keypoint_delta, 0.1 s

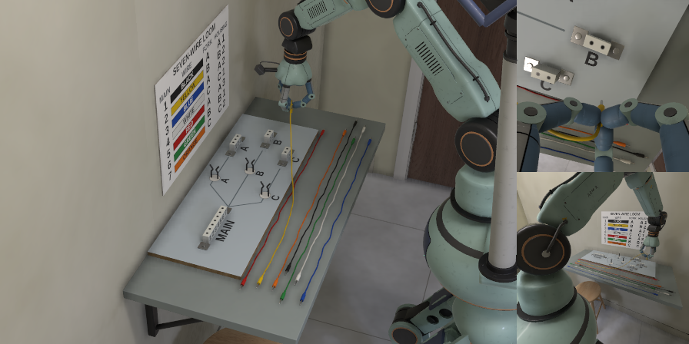R 107 1139 1772, -2 100 0, 48 1 88, 3, tips 0 -10 132, 6 3 131, -8 6 133. Base. Camera 1254, 1 61 79, 100 -2 0

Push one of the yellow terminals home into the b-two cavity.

R460507492490499510494499496t500504497i496499498m506495495 B500500500
